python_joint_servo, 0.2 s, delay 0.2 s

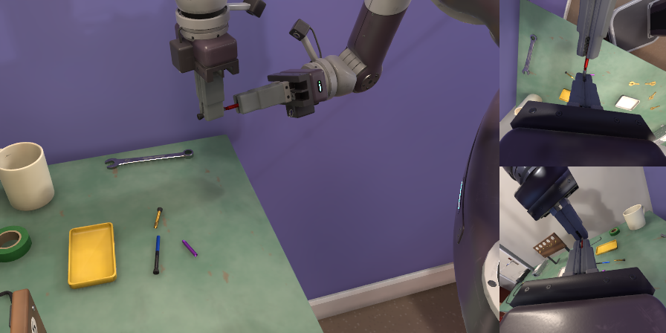R joints 21 37 83 46 -79 -87 -141, 478 -112 210, 53 85 0, 77 -48 -41, 5. L joints -29 52 10 67 3 51 84, 508 -64 218, -2 -3 -100, -85 53 0, 5. Torso joints 822. Camera 166 476 614, 36 -70 -62, -89 -46 1
right.servo_j([0.358, 0.640, 1.445, 0.801, -1.376, -1.523, -2.467])
right.gripper.move(0.005)
left.servo_j([-0.498, 0.903, 0.181, 1.175, 0.051, 0.886, 1.473])
left.gripper.move(0.005)
torso.move(0.822)

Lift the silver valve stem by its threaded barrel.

right.servo_j([0.345, 0.642, 1.442, 0.799, -1.363, -1.519, -2.465])
right.gripper.move(0.000)
left.servo_j([-0.498, 0.904, 0.180, 1.173, 0.052, 0.887, 1.473])
left.gripper.move(0.000)
